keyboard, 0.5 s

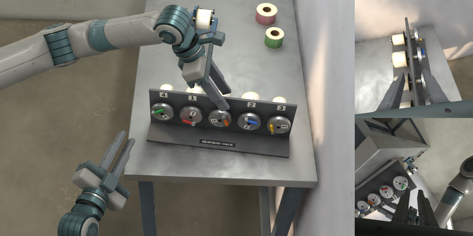R -126 1063 796, 34 0 94, -70 -67 25, 18. L 119 1033 906, 49 87 -7, -15 0 -99, 45. Camera 2028, 0 78 63, 100 0 0

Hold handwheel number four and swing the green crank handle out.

L> f1 s1 x40
